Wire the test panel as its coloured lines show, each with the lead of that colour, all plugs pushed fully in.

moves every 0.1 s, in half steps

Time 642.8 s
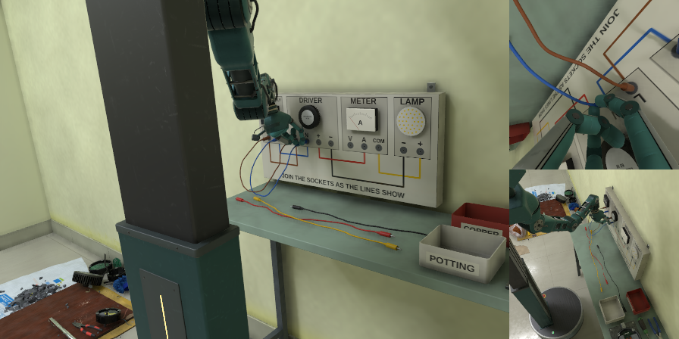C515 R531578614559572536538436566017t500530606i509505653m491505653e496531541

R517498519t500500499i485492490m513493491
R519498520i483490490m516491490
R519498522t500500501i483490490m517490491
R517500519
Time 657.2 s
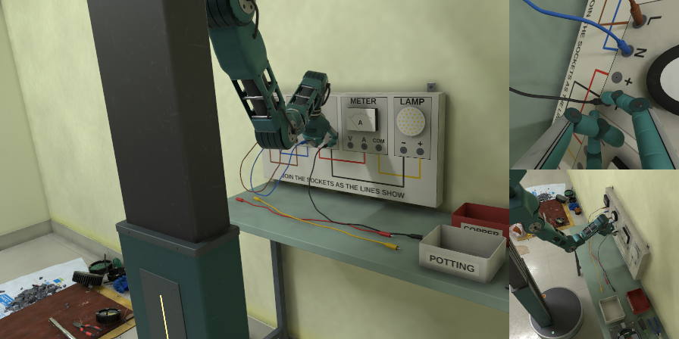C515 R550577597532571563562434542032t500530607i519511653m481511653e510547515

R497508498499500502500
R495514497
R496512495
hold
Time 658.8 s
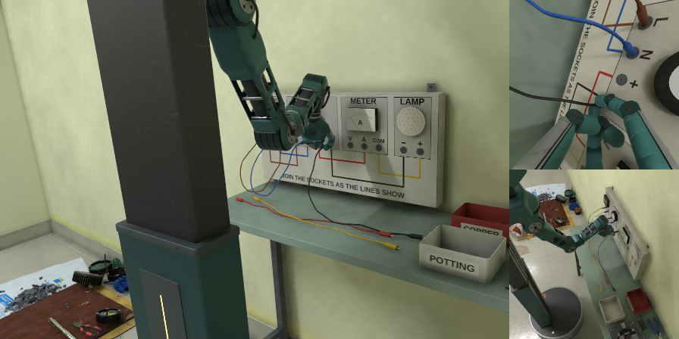C515 R549579597532571563563435542016t500530606i509505653m491505653e510547514

hold
hold
hold
R500496500
R500492500
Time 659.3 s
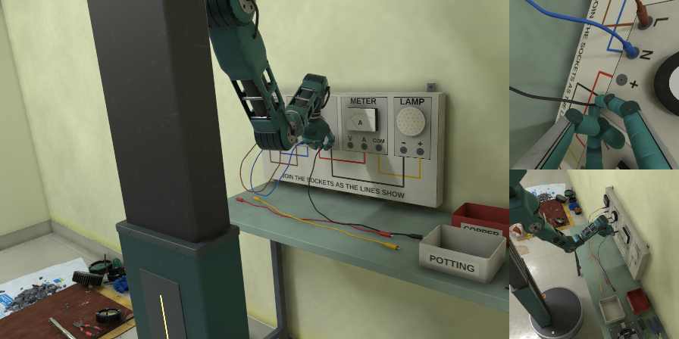C515 R549579597532571563563435542016t500530605i509505653m492505653e510547514

R503492502
R508496507
R510498510500500500500i494497496m505497496
R513498514i492495495m507496495
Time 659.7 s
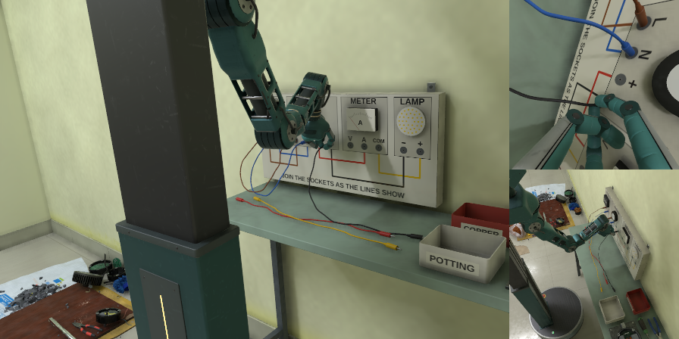C515 R549578597531572562563435543016t500530605i509505653m491505653e510547515

R516498516i489494493m510494493
R520498518i486492491m513493492
R520498521t500500501i483490490m515491491
R521498523m517490491
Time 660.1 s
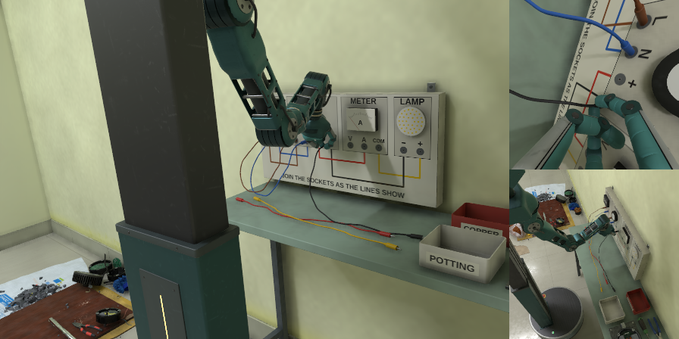C515 R550578597531572562563436544017t500530605i509505652m491505652e511546517

R521498523
hold
R511498513
R507498508
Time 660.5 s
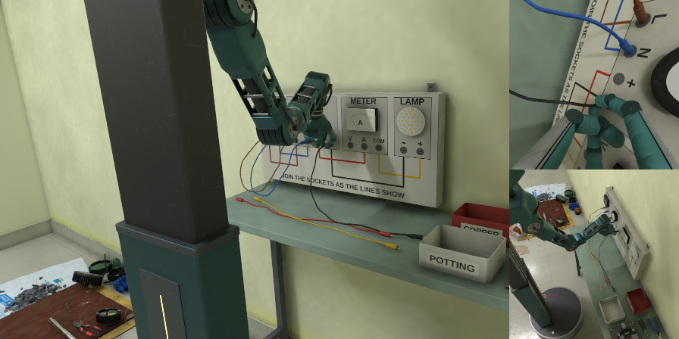C515 R550578598531572562563436543016t500530606i509505653m492505653e512545517

R504498505
R502498501
R502498501
R502500501
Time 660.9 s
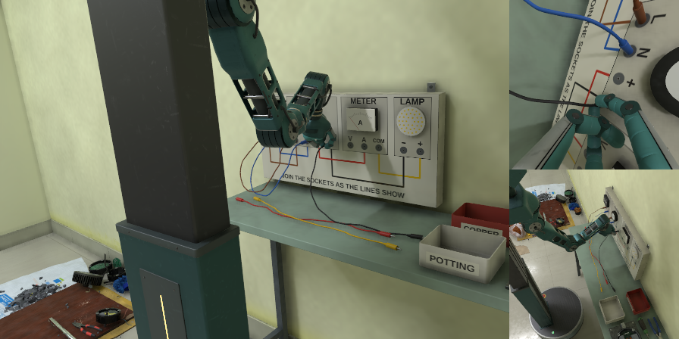C515 R550578598531572562563435543017t500530606i509505653m492505653e511546516

hold
hold
Rt500500501i510506500m490506500
Ri510506499
Rm490506499
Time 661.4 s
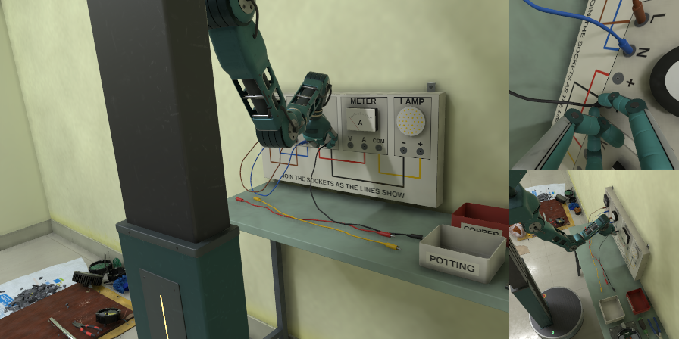C515 R551578598532571562563435542027t500530607i516509652m485509652e511546516

R500500500i509505500m490506500
Rt500500499i503502501m496502500
Rt500499498i500500501m500500501
Rm502499500
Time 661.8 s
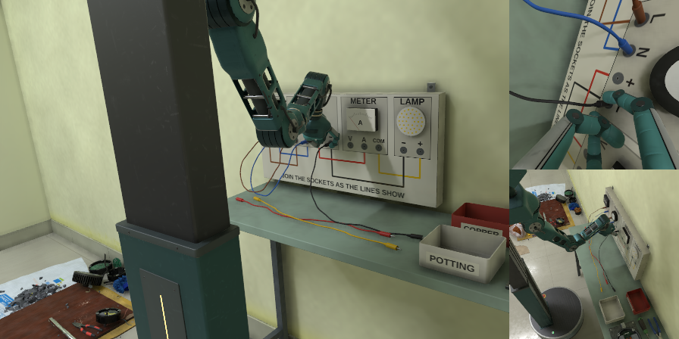C515 R551578598532571562563435542034t500529605i520512653m480512653e511546516

Ri498499500m502499500
Rt500500501
hold
Rt500501502
hold
R497498496
R485488478504502497500
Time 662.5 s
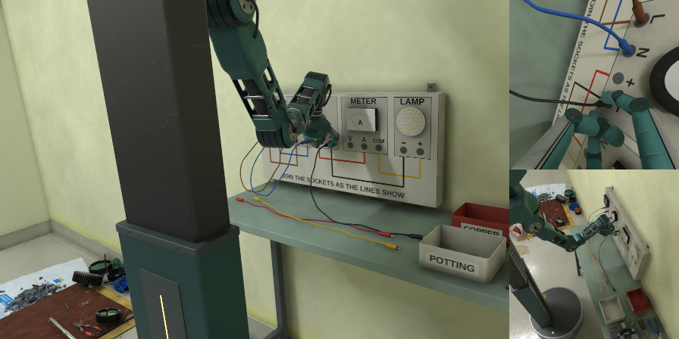C515 R550577597532571563563435542032t500530607i519511653m481511652e511546516

R472478457509506496500
R472476440510514494500
R482484435507524492500
R497498436501532494500
